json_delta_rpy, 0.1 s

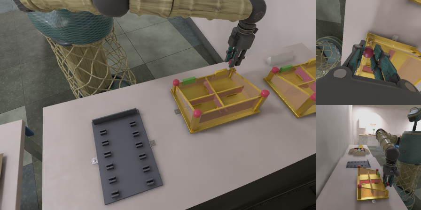R 847 229 121, 0 0 -100, 87 -49 0, 25. Base. Camera 1064 -491 736, -40 42 -82, 74 68 -1

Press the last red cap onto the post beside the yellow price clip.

{"arm": {"position": {"x": 3.2, "y": 4.9, "z": -3.4}, "grip": 0.00}}
